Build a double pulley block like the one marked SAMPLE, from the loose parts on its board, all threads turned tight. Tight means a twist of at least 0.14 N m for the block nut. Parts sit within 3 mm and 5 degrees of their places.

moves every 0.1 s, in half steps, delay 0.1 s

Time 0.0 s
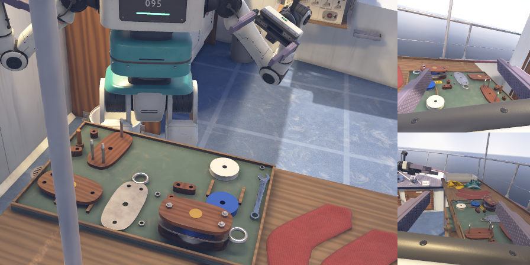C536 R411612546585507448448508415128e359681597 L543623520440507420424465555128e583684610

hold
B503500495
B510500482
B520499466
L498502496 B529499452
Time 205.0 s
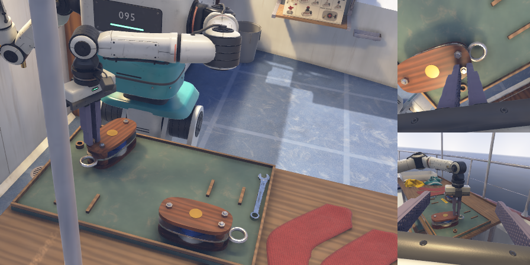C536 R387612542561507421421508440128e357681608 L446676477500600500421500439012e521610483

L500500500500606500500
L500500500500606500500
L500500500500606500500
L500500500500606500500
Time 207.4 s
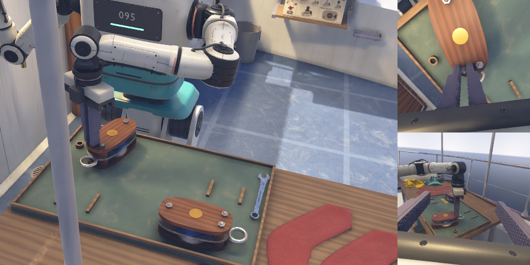C536 R387612543561507421421508440128e357681608 L446676477499600500571500429012e521620481

L500510500499530498500
L500510500502530499500
L500510500502530499500
L500510500500532500500
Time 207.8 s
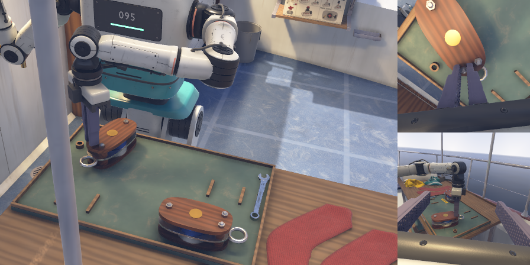C536 R387612543561507421421508440128e357681608 L446676477500600500554500416012e520620481

L500510500500526500500
hold
hold
hold
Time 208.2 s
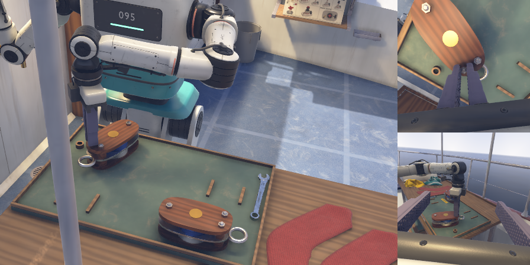C536 R387612543561507421421508440128e357681608 L446676477499600500545500410012e520620481

L501504502
L501500502499502498510
L501500502499502498507
hold
hold
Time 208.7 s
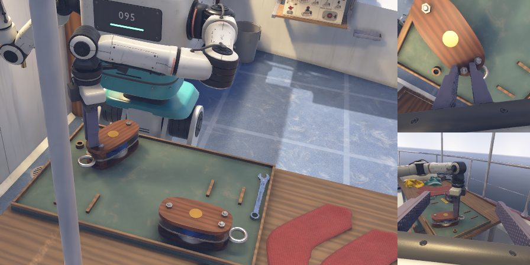C536 R387612542561507421421508440128e357681608 L446676477500600500544500410022e520620481

L502496499500500500538
L501482497
L506466498498496501500e505474502
L524460496493486505500
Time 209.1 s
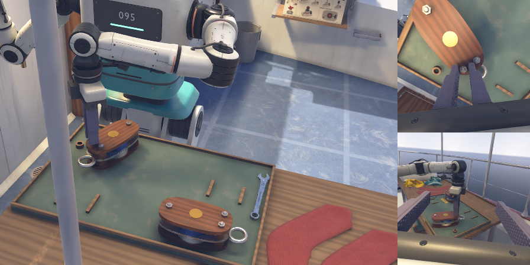C536 R387612542561507421421508440128e357681608 L447672477500600499545499411019e521617482

L549462492488476507500
L565468490487472510500
L569474488487472510500
L571480487489472509500
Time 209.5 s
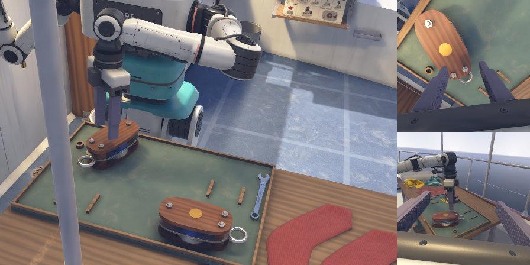C536 R387612542561507421421508440128e356681608 L460665475494599488562495422060e537614483

L571482489489472511500
L571484489489472511500
L567484489489474511500
L553488491491480508500
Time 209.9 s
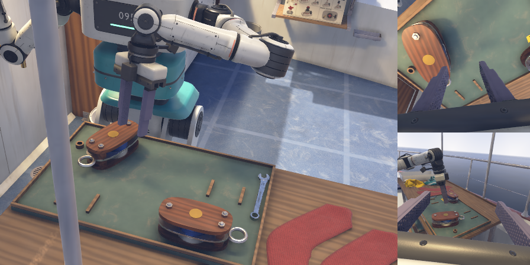C536 R387612542561507421421508440128e356681608 L475661472488597478578495437060e556615489

L539494494493486505500
L520496496499492503500
hold
hold
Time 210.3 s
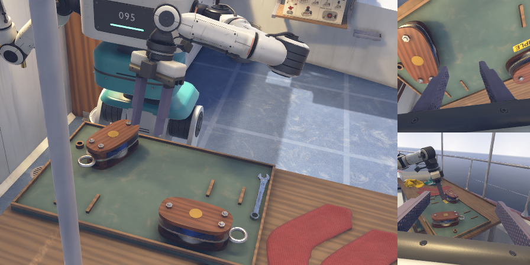C536 R387612542561507421421508440128e356681608 L480660471487596475582496443060e562615491

hold
hold
hold
hold
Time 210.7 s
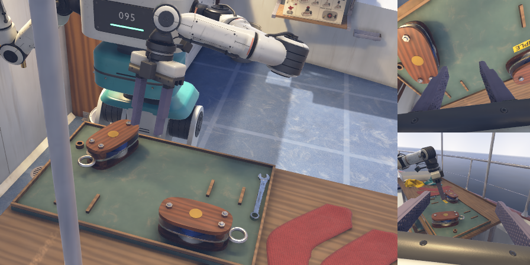C536 R387612542561507421421508440128e356681608 L480660471487596475582496443060e561615491

hold
hold
hold
hold
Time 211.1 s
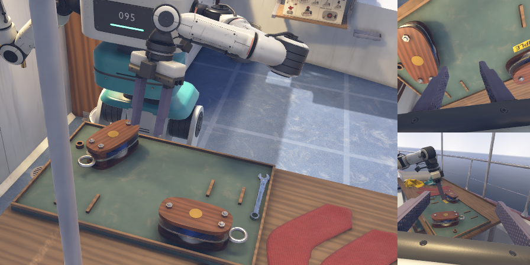C536 R387612542561507421421508440128e356681608 L480660471487596475582496443060e561615491

done
